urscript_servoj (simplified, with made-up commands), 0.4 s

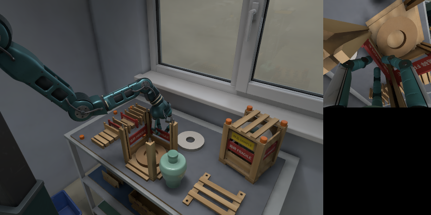R joints 51 24 76 -25 -70 -139, 353 -409 144, 1 1 -100, 1 100 1, 26, tips 0 -22 153, 18 10 153, -18 11 152. Torso joints 823. Base. Camera -435 -560 775, 83 15 -53, 16 -99 -4
servoj([0.8963, 0.4245, 1.3348, -0.4381, -1.2236, -2.4177])
rq_move(210)
set_thumb([0.000, -0.022, 0.153])
set_index([0.018, 0.010, 0.153])
set_middle([-0.018, 0.011, 0.152])
set_torso([0.823])
set_base([0.000, 0.000, 0.0000])

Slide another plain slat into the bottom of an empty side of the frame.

servoj([0.8820, 0.4543, 1.4734, -0.4308, -1.3858, -2.4710])
rq_move(219)
set_thumb([0.000, -0.019, 0.153])
set_index([0.016, 0.009, 0.153])
set_middle([-0.017, 0.009, 0.152])
